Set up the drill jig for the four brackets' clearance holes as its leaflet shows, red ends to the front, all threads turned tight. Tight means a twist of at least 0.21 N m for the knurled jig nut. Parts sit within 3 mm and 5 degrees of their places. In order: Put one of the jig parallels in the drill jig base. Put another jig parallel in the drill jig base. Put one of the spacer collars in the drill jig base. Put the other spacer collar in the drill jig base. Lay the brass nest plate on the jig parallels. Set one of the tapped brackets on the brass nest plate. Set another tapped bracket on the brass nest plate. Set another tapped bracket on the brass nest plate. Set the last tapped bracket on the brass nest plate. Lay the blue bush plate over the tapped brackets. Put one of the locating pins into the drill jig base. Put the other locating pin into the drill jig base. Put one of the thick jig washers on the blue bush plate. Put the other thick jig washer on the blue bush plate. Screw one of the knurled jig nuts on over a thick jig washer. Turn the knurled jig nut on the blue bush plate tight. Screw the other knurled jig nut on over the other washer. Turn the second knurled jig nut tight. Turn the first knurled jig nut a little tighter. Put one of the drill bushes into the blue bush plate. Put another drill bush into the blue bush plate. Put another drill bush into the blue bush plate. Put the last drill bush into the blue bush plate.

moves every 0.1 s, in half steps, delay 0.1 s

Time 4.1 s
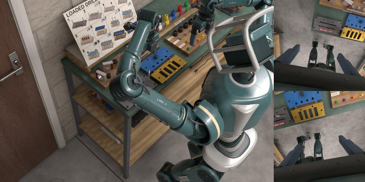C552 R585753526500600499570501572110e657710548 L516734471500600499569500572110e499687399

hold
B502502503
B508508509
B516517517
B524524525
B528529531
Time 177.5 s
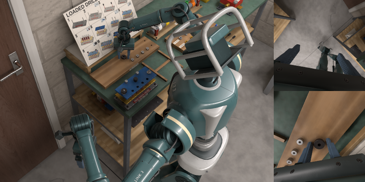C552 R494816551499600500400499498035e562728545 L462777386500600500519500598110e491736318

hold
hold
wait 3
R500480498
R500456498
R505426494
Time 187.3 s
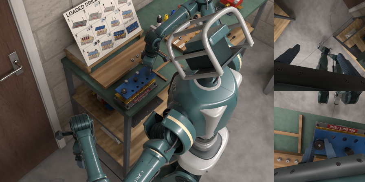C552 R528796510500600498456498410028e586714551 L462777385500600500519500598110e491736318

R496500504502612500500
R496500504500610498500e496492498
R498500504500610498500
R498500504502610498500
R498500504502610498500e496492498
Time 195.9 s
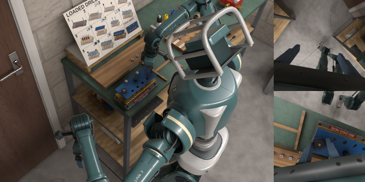C552 R527797510500600498493498400037e585715551 L462777386500600500519500598110e491736318

R500500500500390502500
R500500500500390500500
R500500500500390500500e498504500
R500500500500390502500
R500500500500390502500e502500500
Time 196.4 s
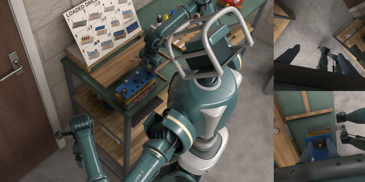C552 R527797510500600498582499443037e586716551 L462777385500600500519500598110e491736318

R502500500500390500500
R500500500500390500500
R500500500500390502500e502502500
R500500500500390502500
R500500500500390500500
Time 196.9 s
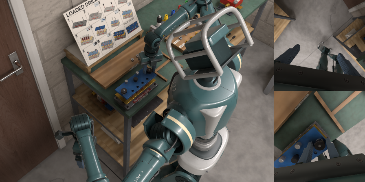C552 R528797510500600498591501542037e586716551 L462777386500600500519500598110e491736318

R500500500500390500500e498502500
R500500500500390502500
R500500500500390502500
R500500500500392500500e498498500
R500500500500428500500
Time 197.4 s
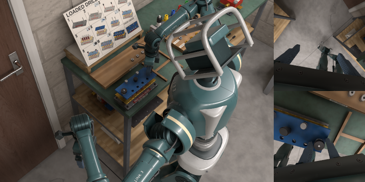C552 R528797510500600498509502600037e586718552 L462777385500600500519500598110e491736318

R500500500500472500500
hold
R500500500500500500487
hold
hold
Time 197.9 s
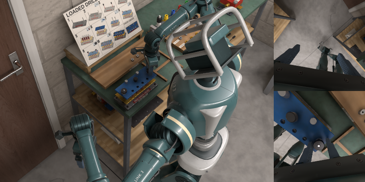C552 R528797510500600498477502597037e586717552 L462777386500600500519500598110e491736318

hold
R498500504500504500500
R498500504502538500500
R498500504502582500500
R500500504500604500500e500496498
